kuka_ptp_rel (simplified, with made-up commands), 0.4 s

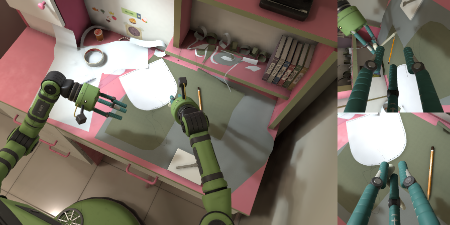R joints 100 48 -95 88 -82 48 -27, 641 -157 135, 53 47 -70, 82 -48 30, 20. L joints 46 16 -18 102 -98 83 -72, 514 -11 160, 15 -91 -38, -78 13 -62, 37. Torso joints 520. Camera 210 -325 1072, 37 17 -92, 42 -91 0

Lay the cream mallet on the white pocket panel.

R: PTP_REL {A1 -4.62, A2 3.58, A3 6.45, A4 -0.09, A5 13.73, A6 -0.01, A7 -4.41}
R: GRIP(0.4)
L: PTP_REL {A1 13.42, A2 -7.87, A3 -8.37, A4 -20.78, A5 -1.36, A6 2.02, A7 -14.83}
